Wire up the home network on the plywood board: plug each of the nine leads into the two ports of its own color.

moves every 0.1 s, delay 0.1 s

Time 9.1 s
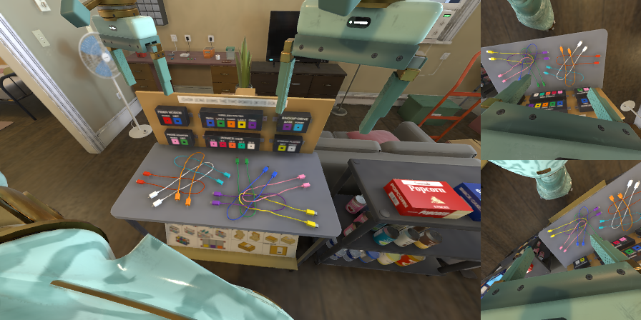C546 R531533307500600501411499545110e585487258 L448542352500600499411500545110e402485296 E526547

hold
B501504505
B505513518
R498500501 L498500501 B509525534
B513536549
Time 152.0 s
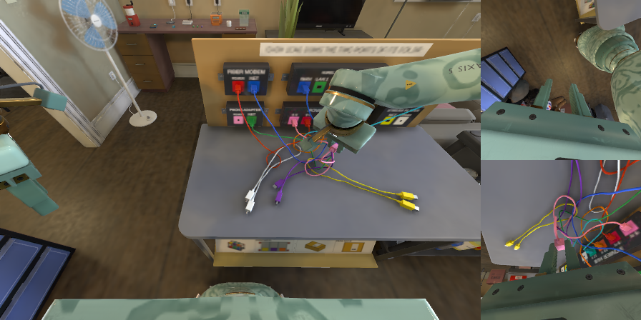C551 R561582332536587533432500574016e606510290 L422562281487598483580500441034e367518254 E500551

R441502505503480502500
R442502506504480501500
R441503508504480501500
R441505510504480500500
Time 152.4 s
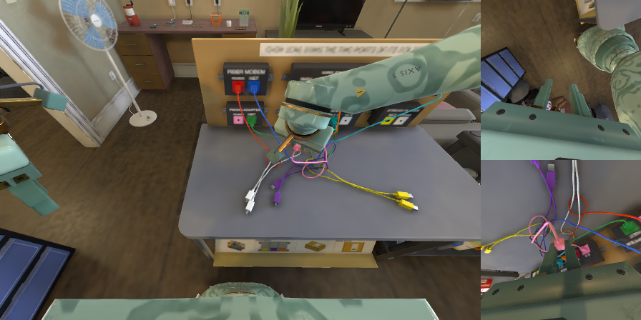C551 R536583335524586546414496551016e591510299 L422562281487598483580500441034e367518254 E500551

R441506513505480499500
R442506516507480499500
R445507519507480498500
R449510525507482497500
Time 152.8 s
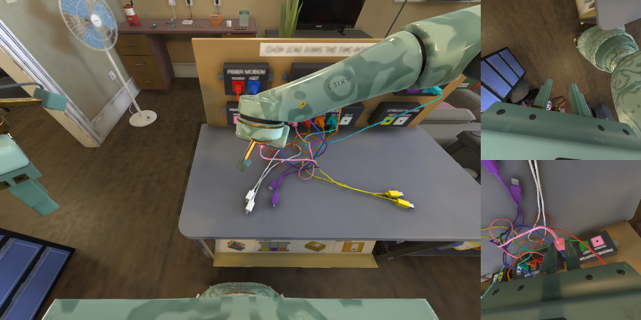C551 R512586342511581558403497523016e572513305 L422562281487598483580500441034e368518254 E500551

R453512532507483498500
R465518541506486498500
R480522547505490498500e484532507
R495520543e495529505
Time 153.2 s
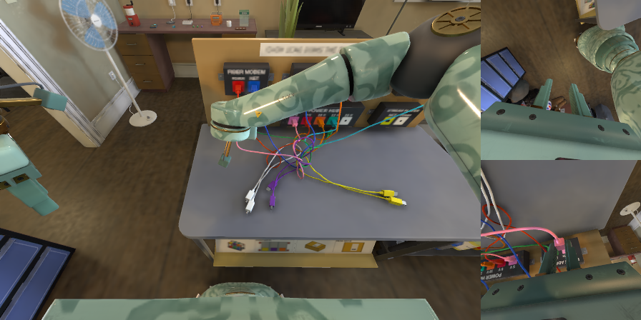C551 R498592356503576565400500505016e562518308 L422562281487598483580500441034e368518254 E500551

R505516535502498501500
R507511525
R506507516
R504504508
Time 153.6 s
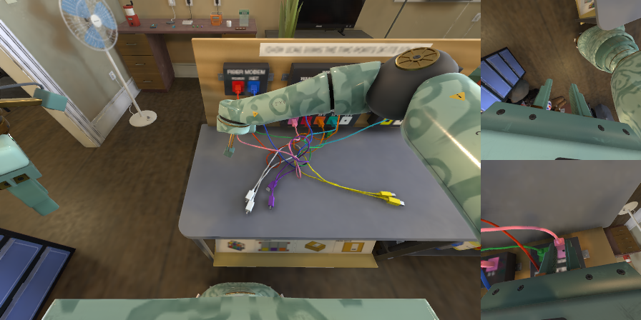C551 R500598371501574567400499502016e561529309 L422562282487598483580500441034e367518253 E500551

R502502504
hold
hold
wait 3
R500500507500499500500
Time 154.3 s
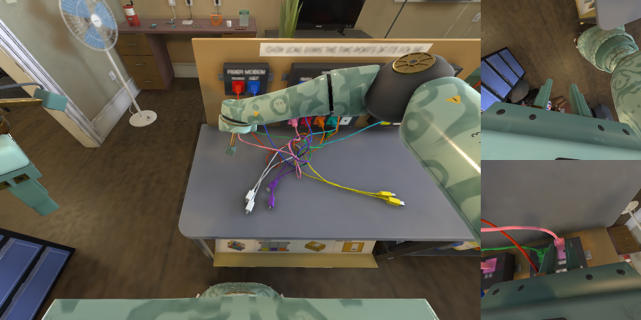C551 R500599372501574567400499502016e561530309 L422562282487598483580500441034e367518253 E500551

R499500514500498499500
R499500515
R499500514
R500499514
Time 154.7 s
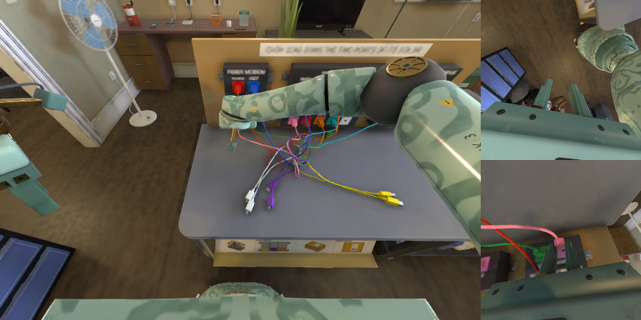C551 R500599376501574567400500500016e560531309 L422562281487598483580500441034e367518253 E500551

R500499516501500500500
R500500517503500500500
R500500518504500500500
R500499516504499500500
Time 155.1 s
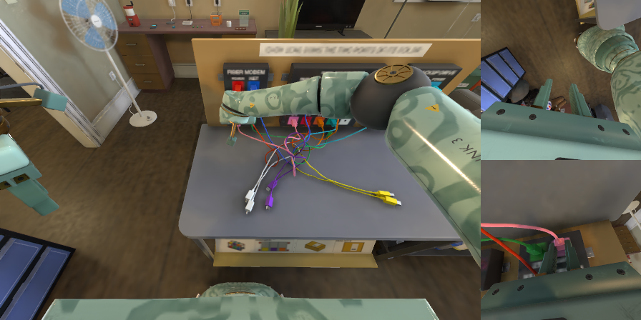C551 R500599382501574568400500501017e557534310 L422562282487598483580500441034e367518254 E500551

hold
hold
hold
R500500505500499501500
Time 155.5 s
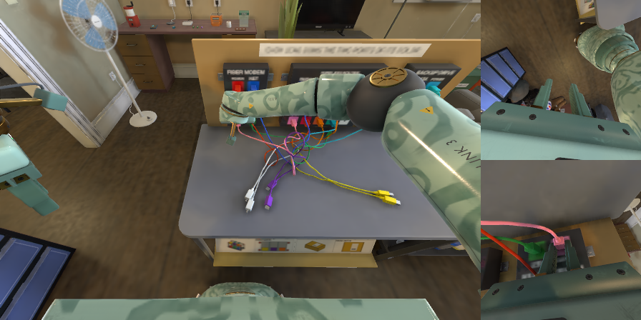C551 R500599384501572569400501501016e556534310 L422562282487598483580500441034e367518254 E500551

R500499499498499501500
R500499498
hold
hold
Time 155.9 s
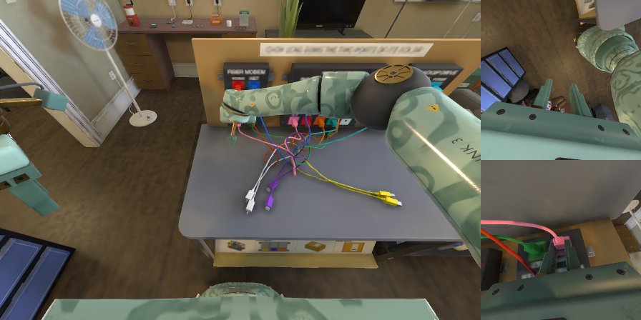C551 R500599383500574568400500501016e558533309 L422562281487598483580500441034e367518253 E500551

hold
hold
R500499499499500500518
hold
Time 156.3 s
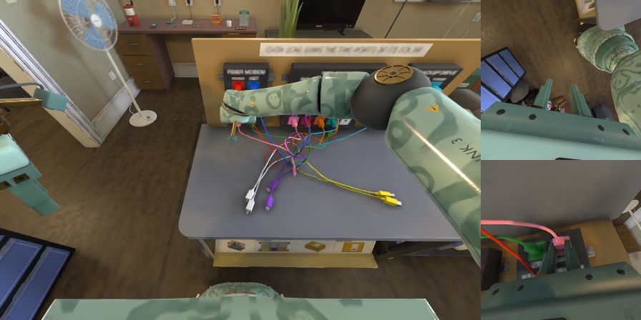C551 R500599383500573568400500500016e558533309 L422562281487598483580500441034e367518253 E500551

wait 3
R500500499
hold
hold
R499495490
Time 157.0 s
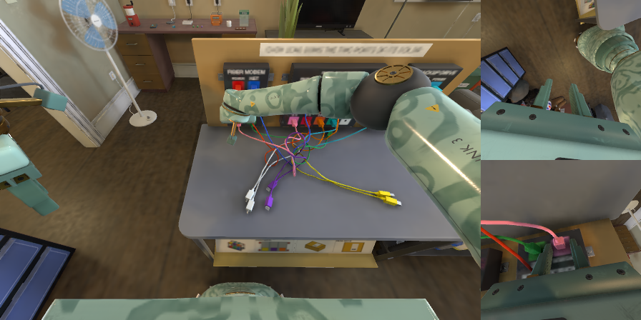C551 R500599383500574567400500501034e558533309 L422562282487598483580500441034e367518254 E500551

R498490478
R497485467
R498481458
R500478452499503502500
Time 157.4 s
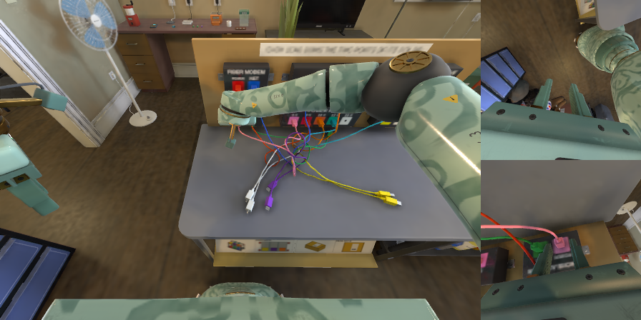C551 R499596374500574567400500500034e560528309 L422562282487598483580500441034e367518253 E500551

R504476448498506504500
R509475447497509506500e516475494
R515476450495511507500e521481494
R524478454495512508500e527483492
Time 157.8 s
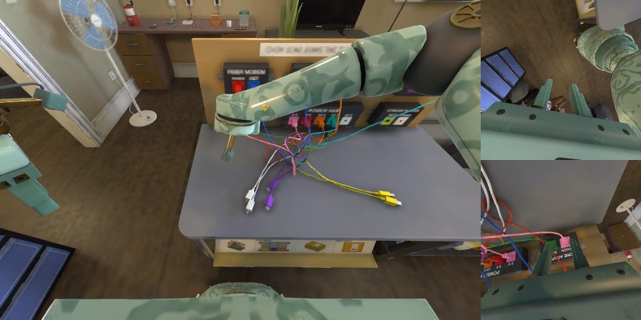C551 R501586353501575566400494508034e566516307 L422562282487598483580500441034e368518254 E500551

R533479459495513508500
R543483466495514508500
R550487475495514508500
R555491484495514508500
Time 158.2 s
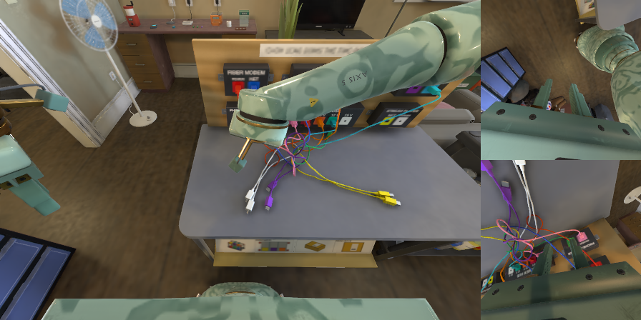C551 R514578336503580560405483527034e581510303 L422563282487598483580500441034e368518254 E500551

R557495491496514507500
R558499497496514507500
R558502502496514507500
R557507507496514506500
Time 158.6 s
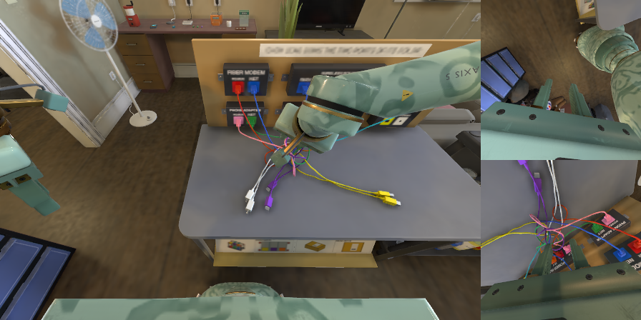C551 R541575331505584554417474548034e611513288 L422563282487598483580500441034e367518254 E500551

R555510510496515506500
R550516515496514505500
R546522519497512504500
R534526519498508503500
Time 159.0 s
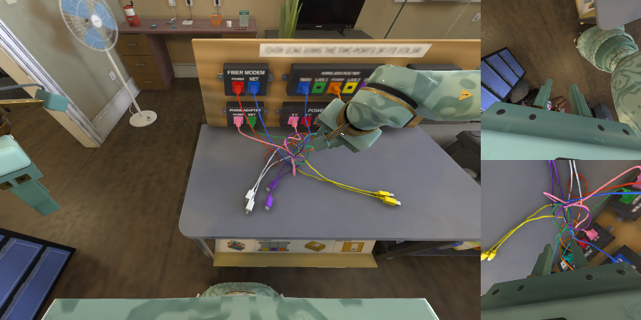C551 R562580336507587548429470564034e622519278 L422563282487598483580500441034e367518254 E500551

R523525517
R512519513500501500500
R505513508
R501507504
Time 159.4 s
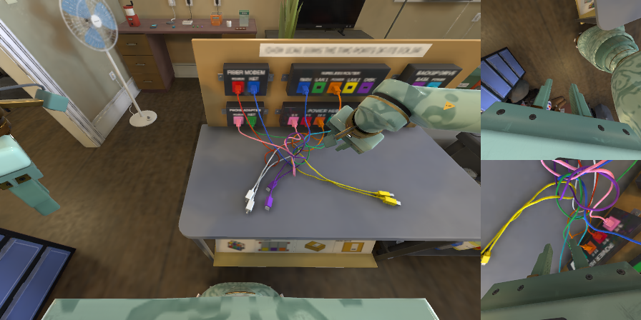C551 R573590343508588546435470570034e625526275 L422563282487598483580500441034e367518254 E500551

R500502502
hold
hold
hold
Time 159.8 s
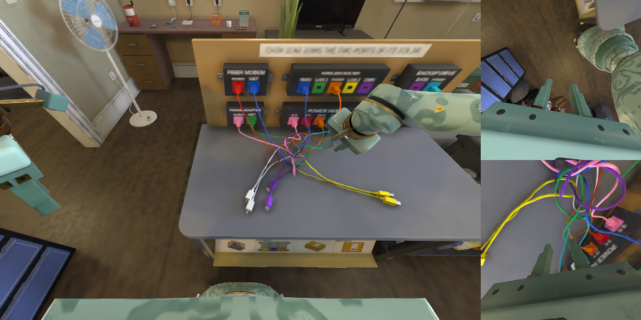C551 R573592344508588546435470570034e625527276 L422563282487598483580500441034e367518254 E500551

R505490495
R509478491
R509465491500499500500
R505455496500496498500
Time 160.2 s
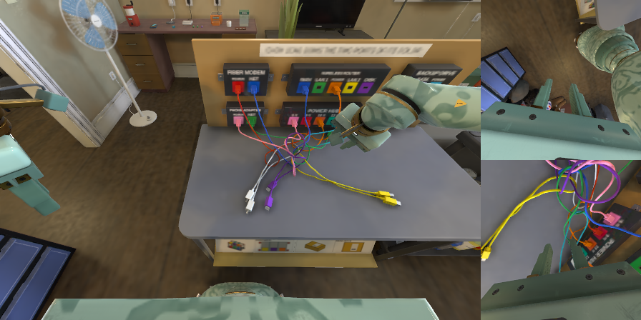C551 R576586342508588546435469570034e627525273 L422563282487598483580500441034e367518254 E500551

R495451507500487494500
R484452518499479491500
R476457526499475489500
R472462531500474489500
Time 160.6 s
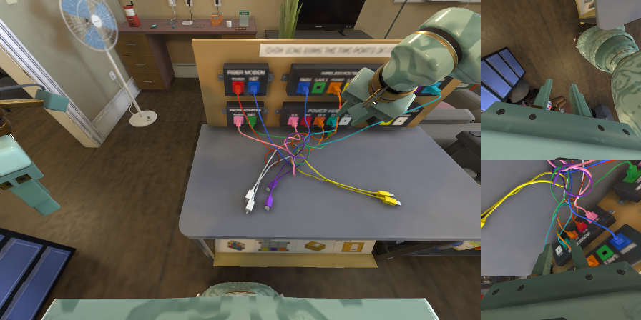C551 R572565347506588547418477553034e626517272 L422563282487598483580500441034e367518254 E500551

R471471535501474489500
R470481540501474489500
R472496545501475489500
R477512547501479491500
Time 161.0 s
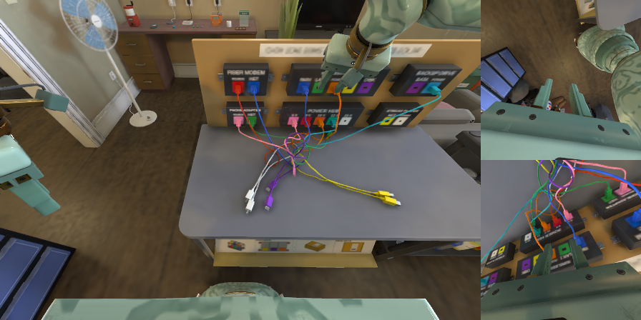C551 R559554363502587549402492517034e613509284 L422563282487598483580500441034e367518254 E500551

R485522539501487495500
R493526528
R498522518502499499500
R500516511
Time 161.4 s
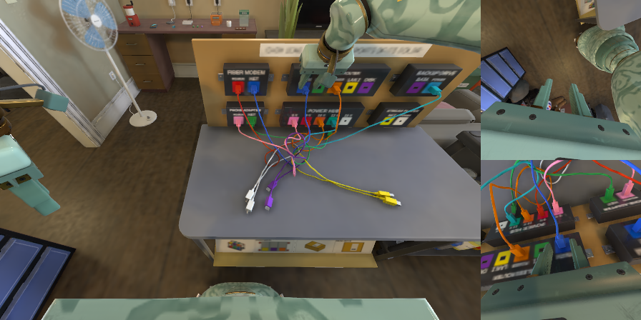C551 R554563378500587549400499501034e601512295 L422563282487598483580500441034e367518254 E500551

R501510505
R501505502
hold
hold
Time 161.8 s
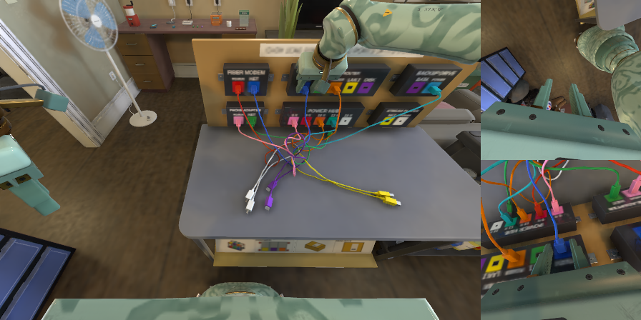C551 R554567381500586550400500501034e600515297 L422563282487598483580500441034e367518254 E500551

hold
hold
hold
R500500499500500500466
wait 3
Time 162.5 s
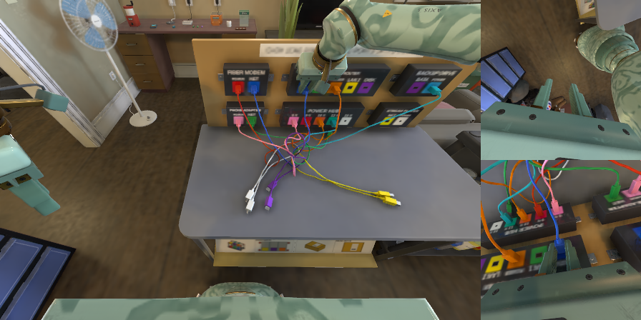C551 R554567381500586551400500501016e600515297 L422563282487598483580500441034e367518254 E500551

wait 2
R500499501499501500500
R500499503498501500500
R501499510500501500500
R501500517503501500500
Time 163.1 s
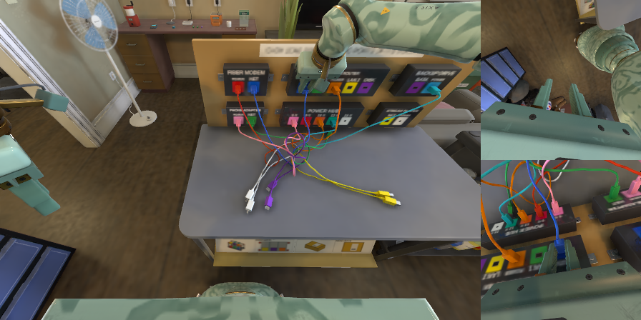C551 R554567381501588548400499502016e598515298 L422563282487598483580500441034e367518254 E500551

R501500517
hold
hold
hold
R502501505501501500500
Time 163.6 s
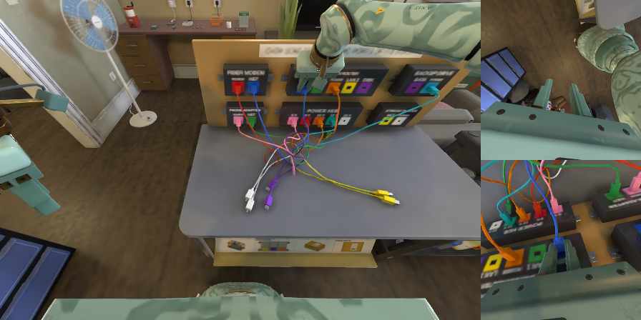C551 R553567384501587549400500502016e597516300 L422563282487598483580500441034e367518255 E500551

R501500499499501500500
R501500498
hold
R500500499500500501500
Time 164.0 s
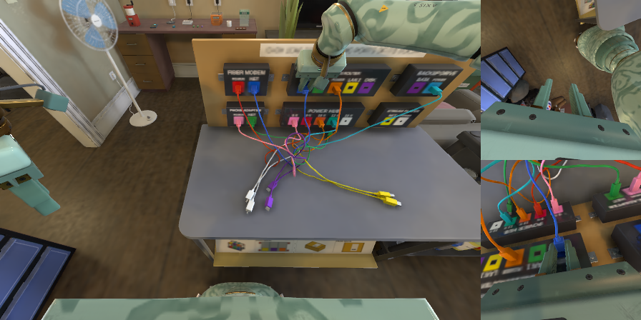C551 R554567382501588548400500503016e597515298 L422563282487598483580500441034e367518253 E500551

hold
R500500499500500500518
hold
hold
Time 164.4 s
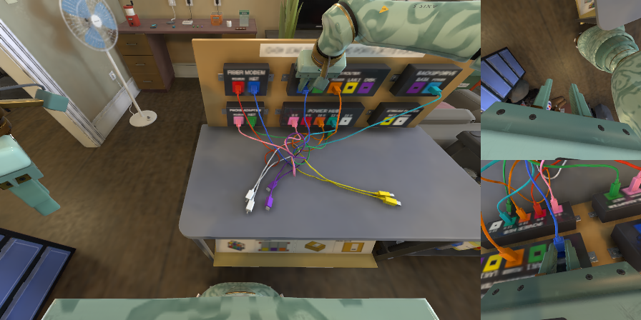C551 R554567382501587549400500502030e598515298 L422563282487598483580500441034e367518254 E500551

hold
hold
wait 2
R502489492
R505478485
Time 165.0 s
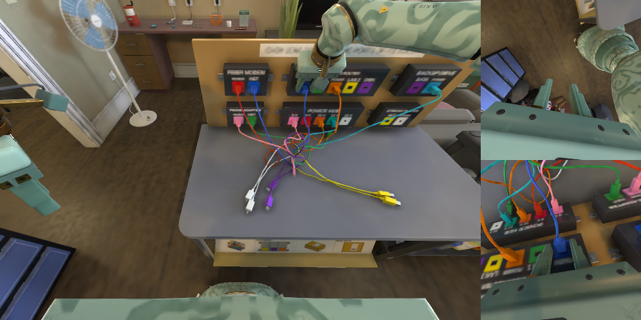C551 R554567381501588548400500502034e598515298 L422563282487598483580500441034e367518254 E500551

R516470480
R530470479
R546485488501500500500
R554503500
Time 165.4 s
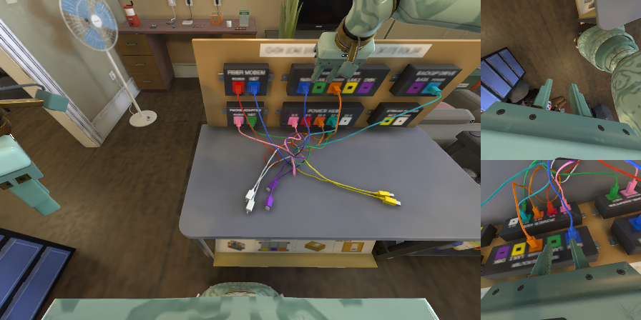C551 R566555374501587550400500502034e609510288 L422563282487598483580500441034e368518254 E500551

R543519510501500501500
R525527516
R510523514
R503516509
